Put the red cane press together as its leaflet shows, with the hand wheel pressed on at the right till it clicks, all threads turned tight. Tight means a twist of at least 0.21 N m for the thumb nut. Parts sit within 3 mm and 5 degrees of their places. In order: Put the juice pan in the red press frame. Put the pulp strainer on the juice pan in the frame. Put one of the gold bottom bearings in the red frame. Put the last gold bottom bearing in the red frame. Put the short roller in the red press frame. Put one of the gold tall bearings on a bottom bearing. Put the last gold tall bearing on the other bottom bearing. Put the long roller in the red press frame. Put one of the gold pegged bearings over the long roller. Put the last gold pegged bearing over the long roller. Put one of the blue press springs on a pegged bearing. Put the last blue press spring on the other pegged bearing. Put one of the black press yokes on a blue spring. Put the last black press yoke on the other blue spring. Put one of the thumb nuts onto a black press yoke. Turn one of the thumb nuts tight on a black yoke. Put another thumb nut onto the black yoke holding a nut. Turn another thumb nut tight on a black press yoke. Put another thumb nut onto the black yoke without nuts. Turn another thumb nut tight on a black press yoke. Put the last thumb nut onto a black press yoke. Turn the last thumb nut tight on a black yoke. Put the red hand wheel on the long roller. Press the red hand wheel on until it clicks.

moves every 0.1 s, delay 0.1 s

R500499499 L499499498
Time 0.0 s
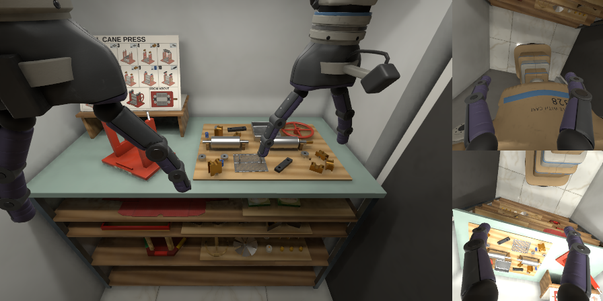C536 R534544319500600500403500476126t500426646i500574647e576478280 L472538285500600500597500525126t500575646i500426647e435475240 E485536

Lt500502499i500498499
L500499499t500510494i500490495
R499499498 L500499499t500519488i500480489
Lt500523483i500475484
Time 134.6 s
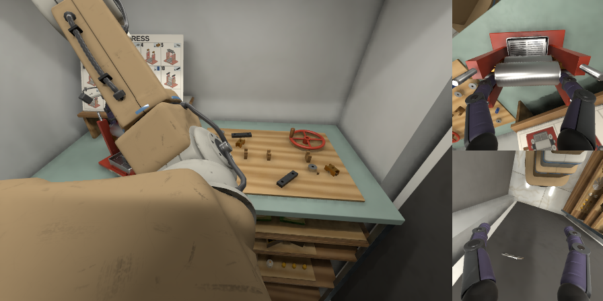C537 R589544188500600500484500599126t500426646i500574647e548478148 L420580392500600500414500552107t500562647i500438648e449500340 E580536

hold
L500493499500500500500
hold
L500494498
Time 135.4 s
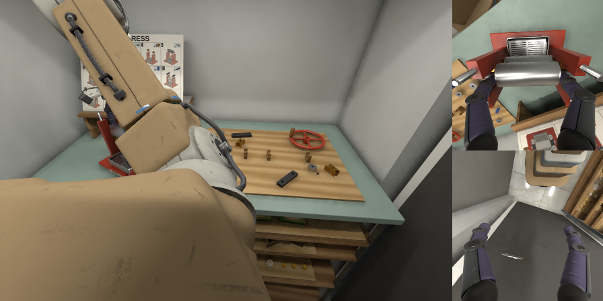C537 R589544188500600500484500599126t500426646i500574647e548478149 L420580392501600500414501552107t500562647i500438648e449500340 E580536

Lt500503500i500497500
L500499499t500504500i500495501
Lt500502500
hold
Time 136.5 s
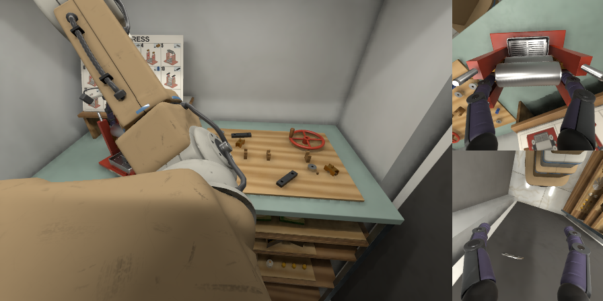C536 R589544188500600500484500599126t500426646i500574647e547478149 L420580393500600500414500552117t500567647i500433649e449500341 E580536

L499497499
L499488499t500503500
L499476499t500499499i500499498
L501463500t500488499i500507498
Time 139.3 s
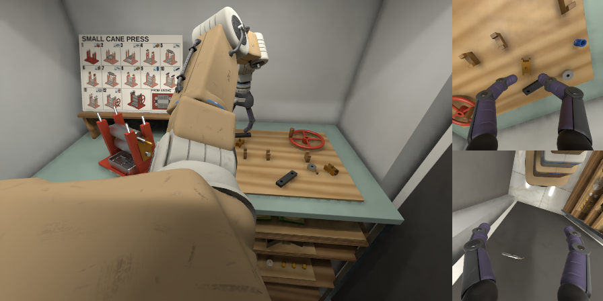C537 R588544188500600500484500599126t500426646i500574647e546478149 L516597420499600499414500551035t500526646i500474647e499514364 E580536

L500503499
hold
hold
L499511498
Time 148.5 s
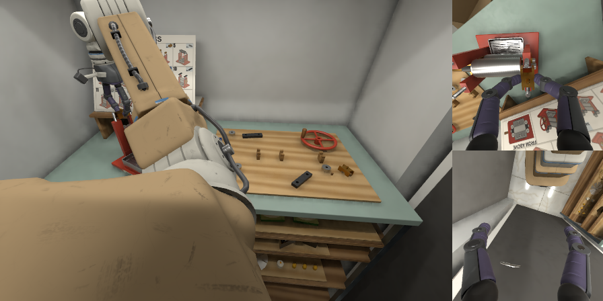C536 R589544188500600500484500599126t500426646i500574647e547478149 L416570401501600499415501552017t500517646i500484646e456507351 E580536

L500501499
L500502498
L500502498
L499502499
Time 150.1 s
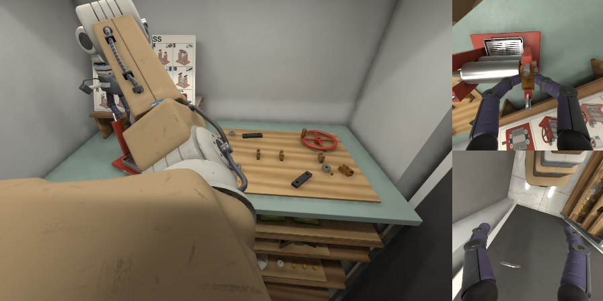C536 R589544188500600500484500599126t500426646i500574647e547478149 L416577401501600499415501552017t500517646i500484646e454508351 E580536

hold
hold
Lt500492497i500512496
Lt500499500i500501500
Lt500502500i500498500
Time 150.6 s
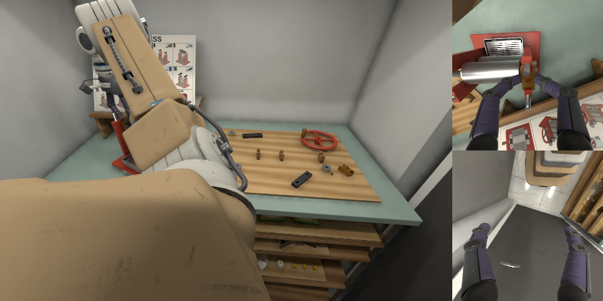C536 R589544188500600500484500599126t500426646i500574647e547478149 L416577401501600499415501552017t500518646i500484646e454508351 E580536

Lt500504500i500496500
Lt500505499i500492500
Lt500505500i500491501
Lt500503500i500490501
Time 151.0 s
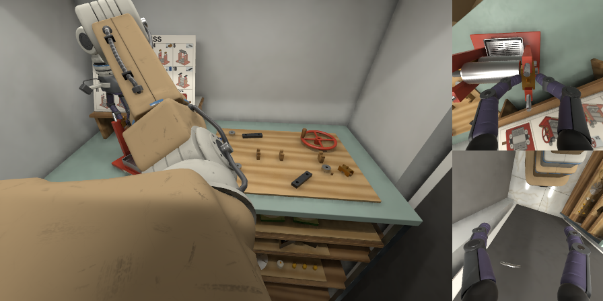C536 R589544188500600500484500599126t500426646i500574647e547478149 L416577401501600499415501552023t500522646i500483645e454508351 E580536

Lt500501500i500492501
Li500493501
Li500494502
hold
Li500496502
hold
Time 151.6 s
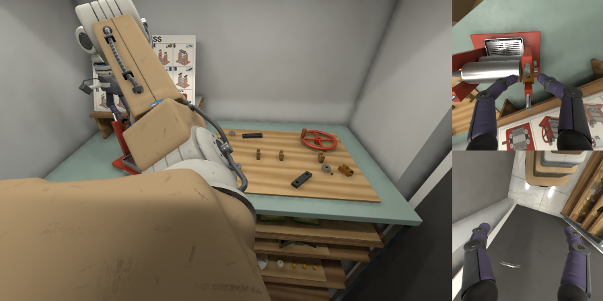C536 R589544188500600500484500599126t500426646i500574647e547478149 L416577401501600499415501552033t500525646i500475646e454508351 E580536

L500494499
L500484499i500497502
L502471499t500502500i500499500
L506461500i500502499
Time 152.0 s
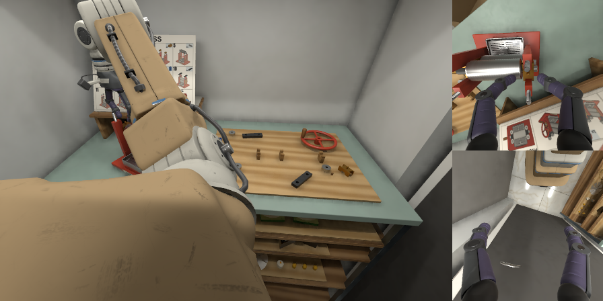C536 R589544188500600500484500599126t500426646i500574647e547478149 L417572401501600499415501552037t500525646i500471648e455507351 E580536

L517465502500497500500
L532480505500493500500
L542490508500490500500
L546496508500489499500
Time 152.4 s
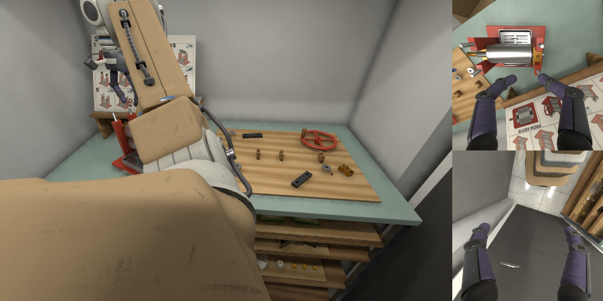C536 R589544188500600500484500599126t500426646i500574647e547478149 L424561403500600500412501548037t500527646i500473647e462502351 E580536

L547499508500489499500
L546499507500489499500
L546499506500489499500
L546501505500489499500
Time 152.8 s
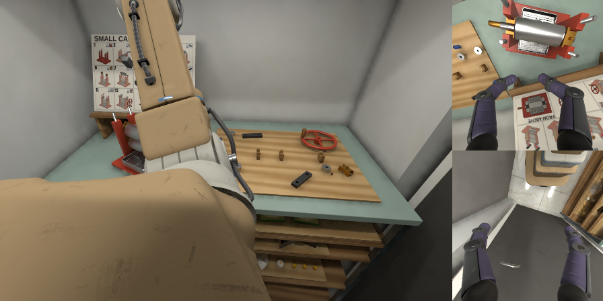C536 R589544188500600500484500599126t500426646i500574647e547478149 L447560407500600500405500531037t500527646i500473647e470497351 E580536

L544502503500490499500
L539503501500491499500
L531502499500492499500
L523502499500494499500e503496498
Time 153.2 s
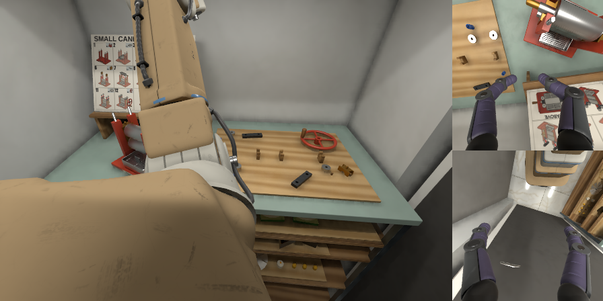C536 R588544188500600500484500599126t500426646i500574647e547478149 L465562409500600500401500516037t500527646i500473647e475496352 E580536

L515501499500497499500e502496497
hold
hold
hold
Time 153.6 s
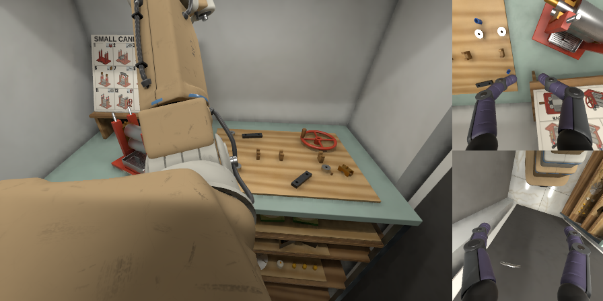C536 R588544188500600500484500599126t500426646i500574647e547478149 L471563409500600500401500512037t500527646i500473647e476494351 E580536

hold
B500501499
B503506490
L500499499 B507515473
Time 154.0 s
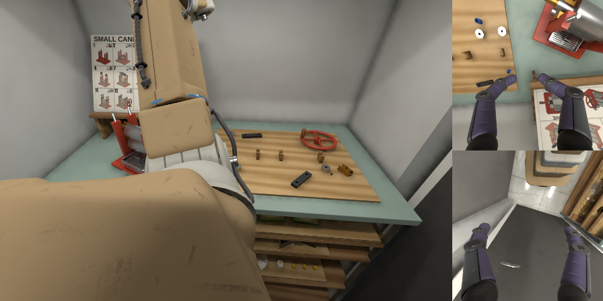C536 R588544188500600500484500599126t500426646i500574647e547478149 L471563409501600500401501512037t500527646i500473647e476494351 E580536

B512524456
B515529446
B516532441
L499498498 B515530445
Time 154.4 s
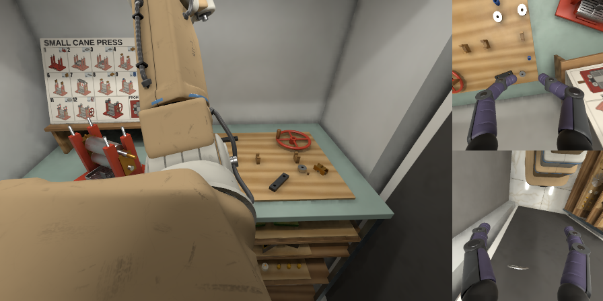C536 R589544188500600500484500599126t500426646i500574647e549478149 L471563409500600500401501512037t500527646i500473647e473495349 E580536

B512525455
B508515472
hold
hold
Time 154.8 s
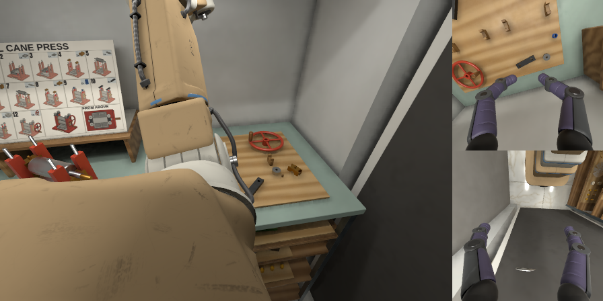C537 R588544187500600500484500599126t500426646i500574647e547478147 L471563408500600500401500512037t500527646i500473647e475494349 E580536

hold
hold
hold
hold
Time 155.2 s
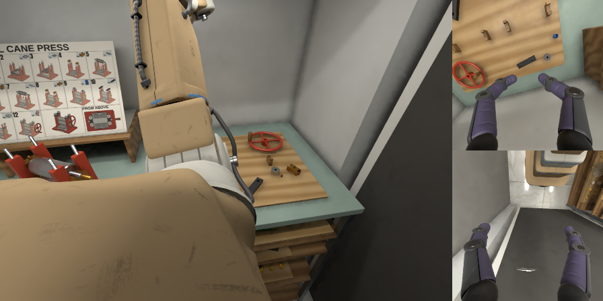C536 R588544188500600500484500599126t500426646i500574647e547478149 L471563409501600500401501512037t500527646i500473647e476494351 E580536

hold
hold
hold
hold
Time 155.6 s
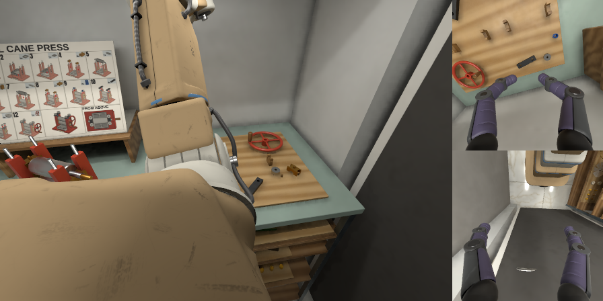C536 R588544188500600500484500599126t500426646i500574647e547478149 L471563409501600500401501512037t500527646i500473647e476494351 E580536

L515500496500497500500
L531503494500494500500e502495496
L542506491500491500500e502497497
L548510489500489500500e503500500
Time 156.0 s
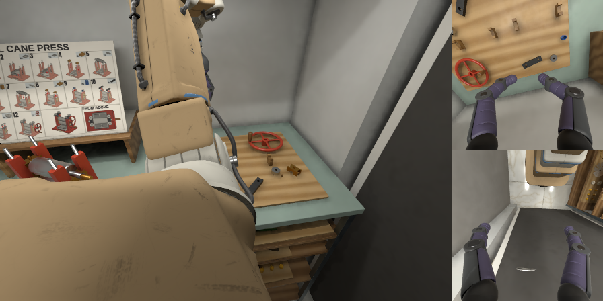C536 R589545188500600500484500599126t500426646i500574647e547478149 L480564407500600500400500506037t500527646i500473647e476493350 E580536

L550513487500487499500e503502502
L548514485500487499500
L547516482500488499500
L547516481500488499500e509505507
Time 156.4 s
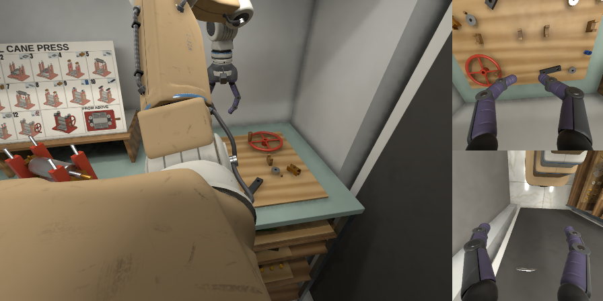C536 R588544188500600500484500599126t500426646i500574647e547478149 L499569403500600500401500490037t500527646i500473647e477493351 E580536

L547516481500488499500e514504507
L547517480500487499500e518508510
L547517480500487499500
L547517480500488499500
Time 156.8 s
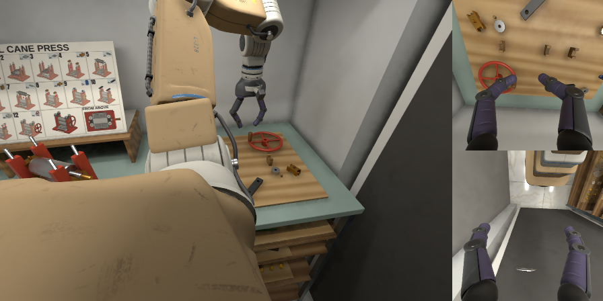C536 R588545188500600500484500599126t500426646i500574647e547478149 L522578394499600501405499469037t500527646i500473647e483496354 E580536

L547517480500488499500
L546517481499488499500
L547517481499487498500
L546517481500488498500
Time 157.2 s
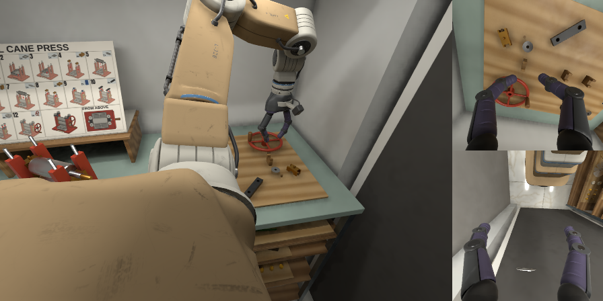C536 R588544188500600500484500599126t500426646i500574647e547478149 L543586386499600500412499452037t500527646i500473647e495500357 E580536

L539518484500489499500
L530520487500491499500
L518520492500495499500
L508518496500498499500
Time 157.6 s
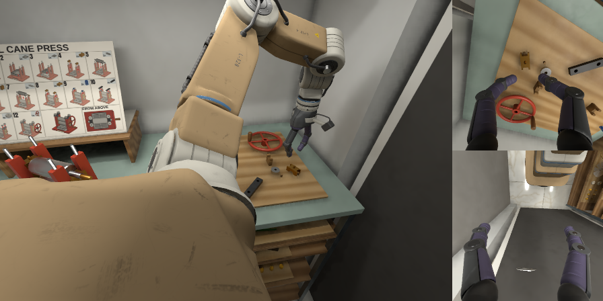C536 R588544188500600500484500599126t500426646i500574647e546478149 L558594380499600500420499440037t500527646i500473647e510505357 E580536

L502510498
hold
L499498499500500499500
L499498499
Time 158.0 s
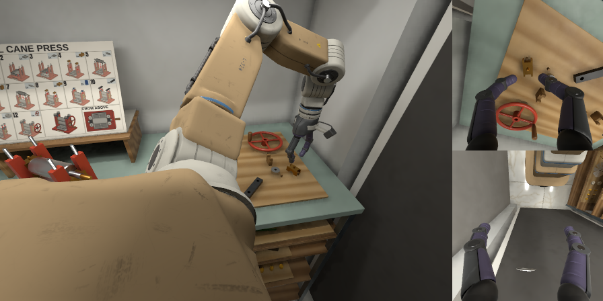C536 R588544188500600500484500599126t500426646i500574647e546478149 L560599379500600500421500439037t500527646i500473647e512508358 E580536

L499500499
L499511499
L499521498
L499520499
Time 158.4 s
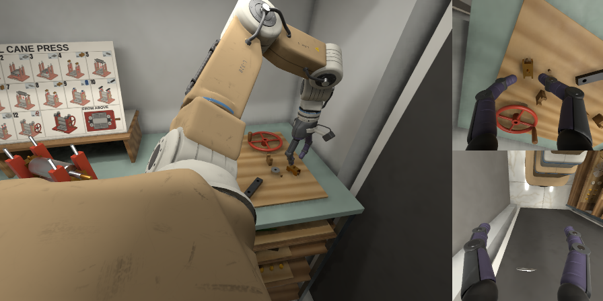C536 R588544188500600500484500599126t500426646i500574647e546478149 L560603379500600500421500439037t500527646i500473647e512509359 E580536

L499514499
L499510499
L499508498i500501500
L499506499t500496499i500507498
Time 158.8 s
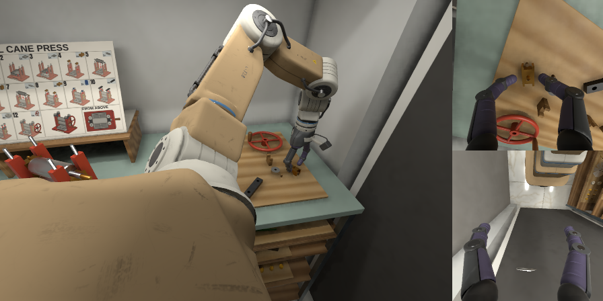C536 R588544188500600500484500599126t500426646i500574647e546478149 L560610379500600500421500439037t500527646i500473647e513513360 E580536

L499503499t500497500i500503500
L499501499t500495499i500509498
Lt500501501i500499501
Lt500501501
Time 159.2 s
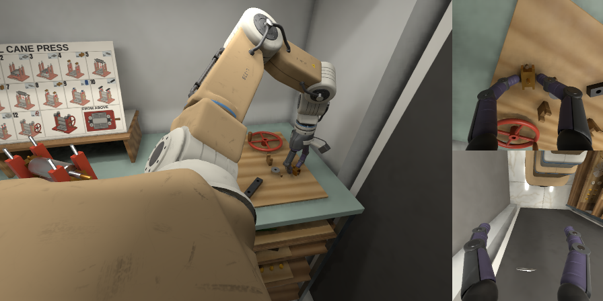C536 R588544188500600500484500599126t500426646i500574647e546478149 L560612379500600500421500439027t500523645i500479646e514514361 E580536

Lt500497501i500503501
Li500504500
Lt500495500i500505500
Lt500495500i500505500
Lt500495500i500505500
Lt500499500i500501500
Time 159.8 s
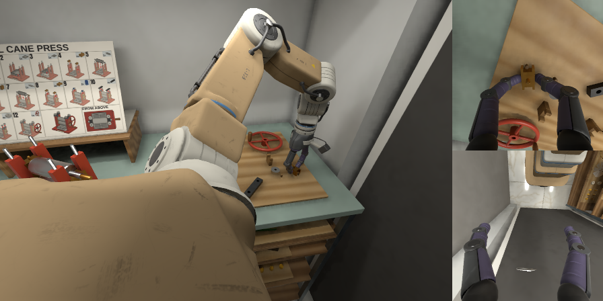C536 R588544188500600500484500599126t500426646i500574647e546478149 L560612379500600500421500439020t500519647i500482647e514514361 E580536

L499498499t500493497i500510496
Lt500487494i500518492
Lt500483492i500524488
Lt500484493i500523489
Li500524489
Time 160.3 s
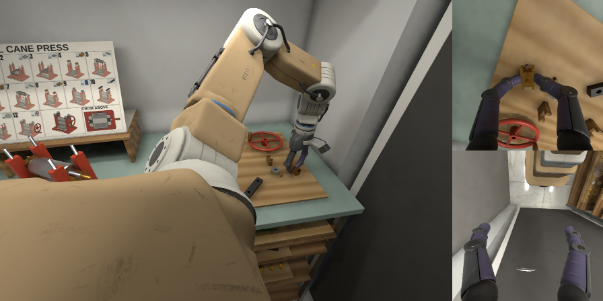C536 R588544188500600500484500599126t500426646i500574647e546478149 L560612379500600500421500439017t500517646i500484646e514514361 E580536

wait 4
L499497499
hold
hold
hold
L499494499
L499489499
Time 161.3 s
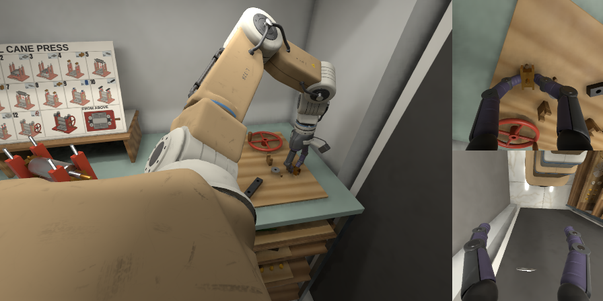C536 R588544188500600500484500599126t500426646i500574647e546478149 L560612379500600500421500439017t500517646i500484646e514514361 E580536

L499483498
L499478498
L499473499
L498471499
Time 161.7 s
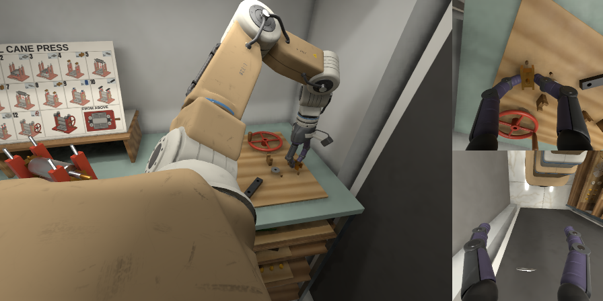C536 R588544188500600500484500599126t500426646i500574647e546478149 L560605379500600500421500439017t500517646i500484646e512511360 E580536

L498474499
L497481499
L498489498
hold
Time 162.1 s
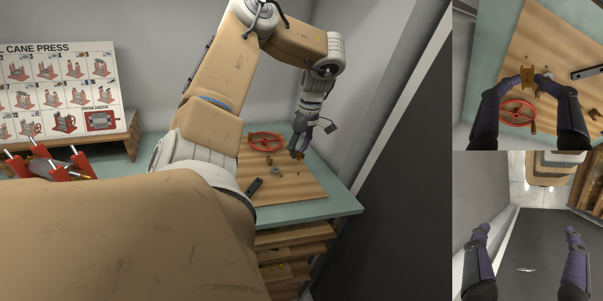C536 R588544188500600500484500599126t500426646i500574647e546478149 L560596379500600500421500439017t500517646i500484646e510506358 E580536

L499498499
hold
hold
hold
B500499503
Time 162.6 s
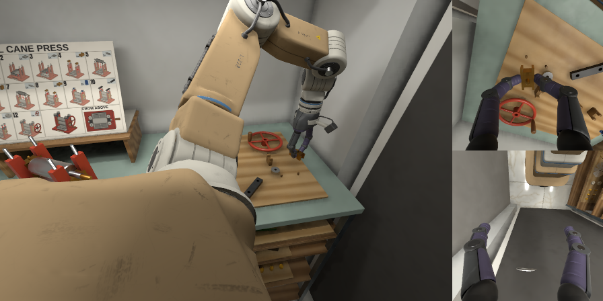C536 R588544188500600500484500599126t500426646i500574647e546478149 L560595379500600500421500439017t500517646i500484646e511506358 E580536

B500497510
B500494521
B500491533
B501488543
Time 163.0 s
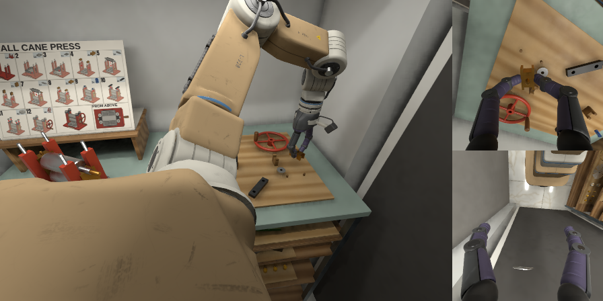C537 R588544188500600500484500599126t500426646i500574647e545478148 L559595379500600500421500439017t500517646i500484646e512506358 E580536

B501485552
B501482561
B501480568
B501479573
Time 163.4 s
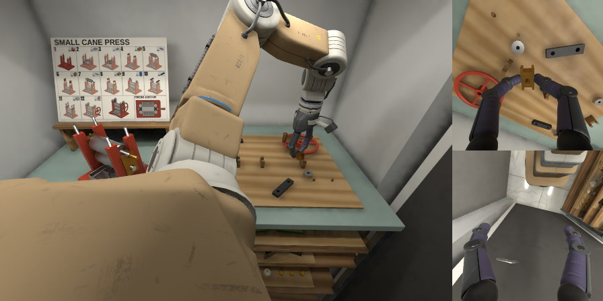C537 R588544188500600500484500599126t500426646i500574647e546478149 L560595379500600500421500439017t500517646i500484646e510506357 E580536

B501478576
B502477578
B502478578
B501478577
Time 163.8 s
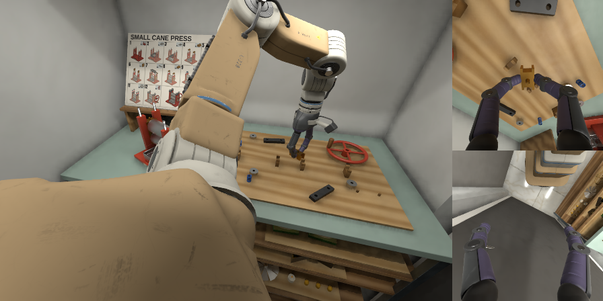C536 R588544188500600500484500599126t500426646i500574647e544478149 L560595379500600500421500439017t500517646i500484646e514506358 E580536

B501479574
B501481568
B501483559
B501485551
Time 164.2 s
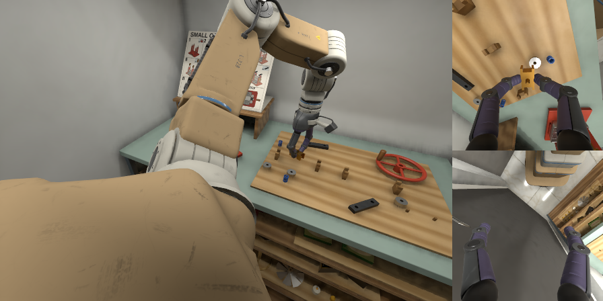C536 R588544188500600500484500599126t500426646i500574647e547478149 L560595379500600500421500439017t500517646i500484646e511506358 E580536

B501487543
B500491532
B500494521
B500497509
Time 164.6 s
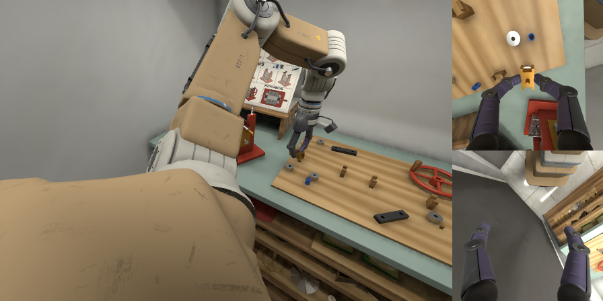C536 R588544188500600500484500599126t500426646i500574647e546478149 L560595379500600500421500439017t500517646i500484646e510506358 E580536

hold
hold
hold
L498487493500507500500
L495476489500516500500
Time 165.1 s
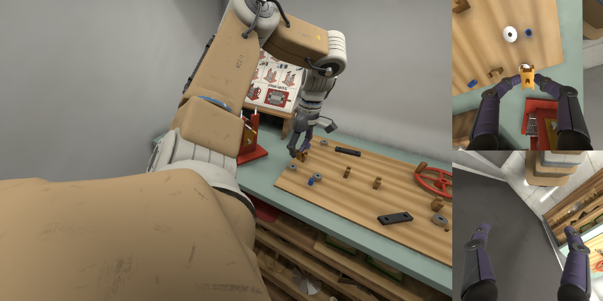C536 R588544188500600500484500599126t500426646i500574647e546478149 L560595379500600500421500439017t500517646i500484646e510506358 E580536

L485468489500524500500
L474464492500530500500
L469463494500531500500
L467462495500532500500
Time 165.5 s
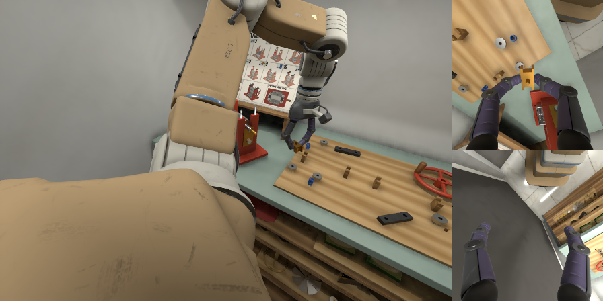C536 R588544188500600500484500599126t500426646i500574647e546478149 L554583375501600500405501468017t500517646i500484646e502498355 E580536

L467462497500533500500
L467465501500533500500
L466468509500533501500
L467472518500533501500
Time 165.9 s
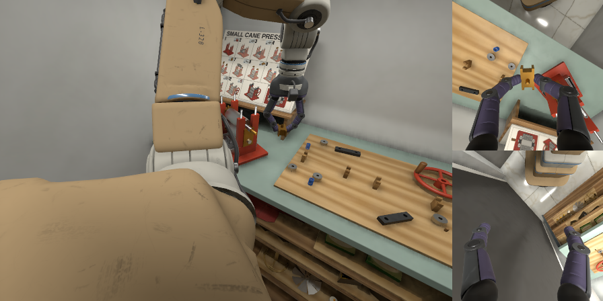C536 R588544188500600500484500599126t500426646i500574647e547478149 L540568375502600500402502517017t500517646i500484646e489490349 E580536

L471478529501533501500
L475486536501533500500
L479493541500533500500
L482499542501532501500e527509510
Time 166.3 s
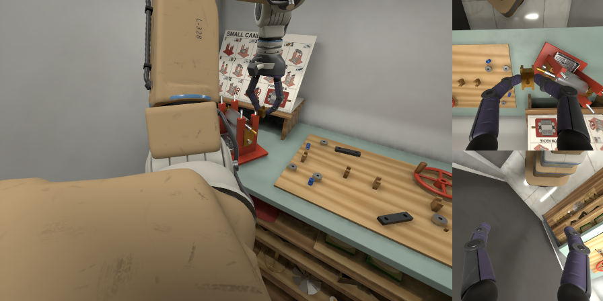C536 R588544188500600500484500599126t500426646i500574647e547478149 L529560384502600499418502557017t500517646i500484646e488486344 E580536

L486508535502525501500e519516516
L488518527501518500500
L493521514501510500500
L497519504
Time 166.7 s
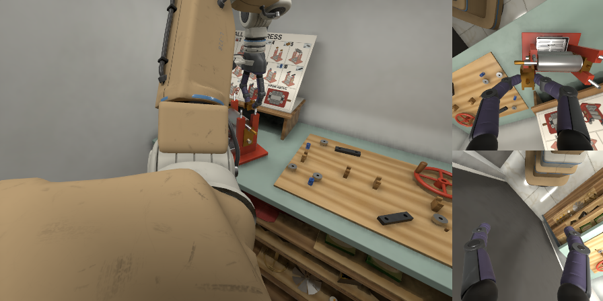C536 R588544188500600500484500599126t500426646i500574647e547478149 L521564402502600498451503587017t500517646i500484646e495491349 E580536

L499510499
L500502499
hold
hold
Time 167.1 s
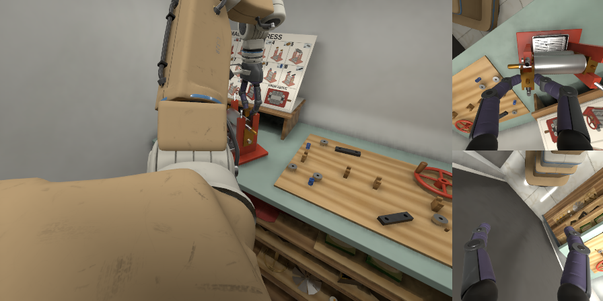C536 R588544188500600500484500599126t500426646i500574647e547478149 L521569403501600499453502588017t500517646i500484646e494493352 E580536

hold
hold
L498499498
L497499498
hold
